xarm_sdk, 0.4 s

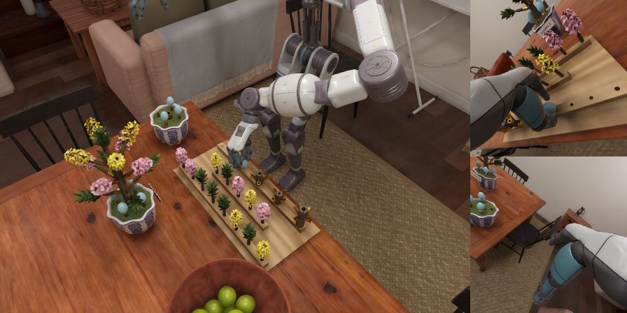R 469 -504 1114, 0 0 -100, 100 0 0, 119, tips 21 -14 152, 30 130 154, 6 130 155. L 601 265 834, -5 24 -97, -98 -19 1, 25, tips 21 -27 153, 22 -90 155, 9 -54 93. Base. Camera 1184 900 1866, -42 -50 -76, -75 66 -1
right.set_servo_cartesian([468.9, -503.9, 1114.5, -179.9, 0.0, 90.0])
right.set_gripper_position(850)
right.move_thumb(21.3, -13.6, 151.9)
right.move_index(30.0, 129.6, 153.6)
right.move_middle(5.7, 130.3, 154.5)
left.set_servo_cartesian([600.5, 264.8, 833.5, 179.7, 14.5, -79.3])
left.set_gripper_position(175)
left.move_thumb(21.2, -26.9, 152.9)
left.move_index(22.2, -89.6, 154.6)
left.move_middle(8.8, -54.1, 92.7)
base.move(0.0, 0.0, 0.0)

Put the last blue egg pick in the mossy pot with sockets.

right.set_servo_cartesian([468.4, -504.0, 1114.3, -179.8, 0.0, 90.0])
left.set_servo_cartesian([599.7, 264.6, 832.7, 179.6, 14.4, -79.3])
left.set_gripper_position(130)
left.move_thumb(21.2, -30.9, 152.9)
left.move_index(22.2, -84.6, 154.6)
left.move_middle(8.4, -54.0, 92.1)
base.move(-0.1, 0.1, 0.0)
